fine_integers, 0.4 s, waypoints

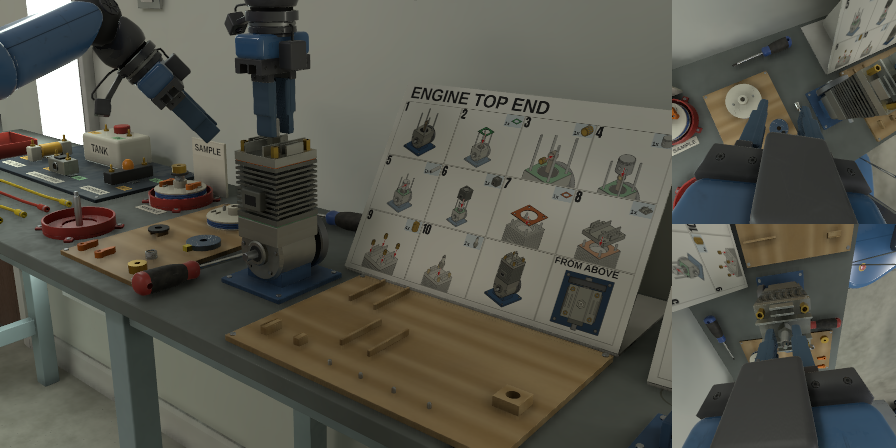R 619 114 220, 0 0 -100, -100 -2 0, 23. L 650 295 189, 54 -40 -74, -59 -80 0, 45. Base. Camera -102 -605 415, 72 61 -31, 65 -76 0
61854,11378,21981,22409,-21985,47,2336,65029,29535,18911,26032,-8605,10030,4469,0,0,0

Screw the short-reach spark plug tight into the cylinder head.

61824,11341,21976,29760,-10028,57,2336,65024,29531,18916,26032,-8606,10031,4469,-5,0,0
